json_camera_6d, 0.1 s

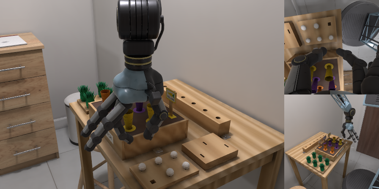R -9 97 659, 0 91 42, -94 14 -31, 26, tips 0 -26 176, 30 125 157, 0 24 178, -30 124 157. Camera 472, 0 -91 -42
{"arm": {"position": [-0.009, 0.097, 0.659], "rotation": [0.337, 0.392, -0.856, -0.942, 0.137, -0.308], "gripper": 0.026, "thumb": [0.000, -0.026, 0.176], "index": [0.030, 0.125, 0.157], "middle": [0.000, 0.024, 0.178], "ring": [-0.030, 0.124, 0.157]}}

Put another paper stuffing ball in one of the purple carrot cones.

{"arm": {"position": [-0.002, 0.128, 0.654], "rotation": [0.337, 0.390, -0.857, -0.942, 0.140, -0.307], "gripper": 0.027, "thumb": [0.000, -0.026, 0.175], "index": [0.030, 0.124, 0.157], "middle": [0.000, 0.024, 0.178], "ring": [-0.030, 0.124, 0.158]}}
